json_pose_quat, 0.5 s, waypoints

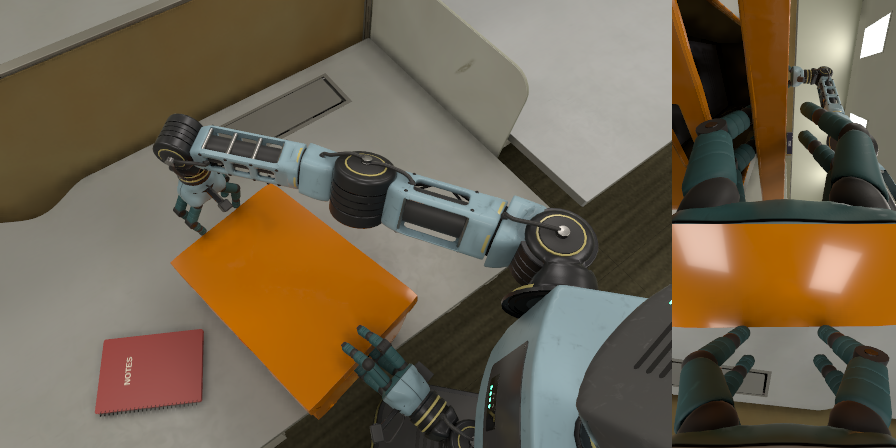R 641 -345 186, 0 0 -100, 56 83 0, 70, tips 19 -43 131, 19 43 131, -19 43 131, -19 -43 131. L 312 -117 230, 84 -54 2, -1 2 100, 33, tips 18 25 131, 19 -25 131, -19 -25 131, -19 25 131. Camera 310 71 995, 9 -47 -88, -98 -18 0
{"right": {"position": [0.641, -0.345, 0.186], "rotation": [0.002, -0.295, -0.956, 0.000], "gripper": 0.070, "thumb": [0.019, -0.043, 0.131], "index": [0.019, 0.043, 0.131], "middle": [-0.019, 0.043, 0.131], "ring": [-0.019, -0.043, 0.131]}, "left": {"position": [0.312, -0.117, 0.230], "rotation": [0.627, 0.614, 0.340, 0.338], "gripper": 0.033, "thumb": [0.018, 0.025, 0.131], "index": [0.019, -0.025, 0.131], "middle": [-0.019, -0.025, 0.131], "ring": [-0.019, 0.025, 0.131]}}

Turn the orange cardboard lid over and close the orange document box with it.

{"left": {"position": [0.306, -0.113, 0.230], "rotation": [0.624, 0.618, 0.340, 0.337], "index": [0.019, -0.024, 0.131]}}
